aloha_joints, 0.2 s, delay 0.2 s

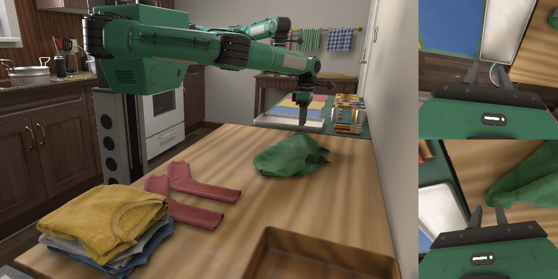R joints 84 -13 -98 52 -91 81 -114, 627 187 62, 1 1 -100, 1 -100 -1, 30. L joints 96 78 -88 120 95 -96 43, 464 406 216, 0 0 -100, 1 -100 0, 45. Torso joints 613. Base. Camera 778 -946 352, -42 85 -32, 90 44 -1
[1.683, 1.355, -1.542, 2.087, 1.660, -1.676, 0.748, 0.41, 1.468, -0.225, -1.712, 0.915, -1.586, 1.405, -1.998, 0.27, 0.613, 0.000, 0.000, 0.000]

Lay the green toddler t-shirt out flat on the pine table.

[1.677, 1.331, -1.543, 2.077, 1.657, -1.670, 0.762, 0.41, 1.516, -0.157, -1.687, 1.000, -1.564, 1.440, -1.987, 0.27, 0.613, 0.000, 0.000, 0.000]
